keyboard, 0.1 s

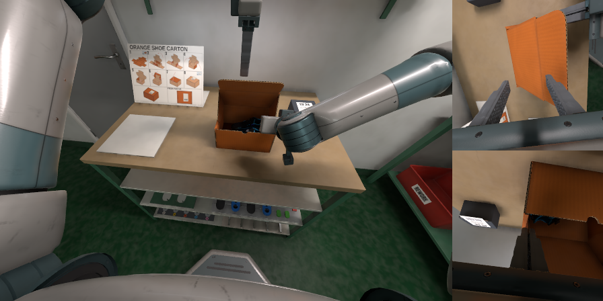R 178 356 453, 10 55 83, -99 -1 12, 2. L 59 179 516, 2 98 17, -12 17 -98, 72. Base. Head 6 49. Camera 496, 0 75 66, 100 0 0

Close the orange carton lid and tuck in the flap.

R> d5 w1 x2 L> d5 f1 w2 B -2 5 0.0
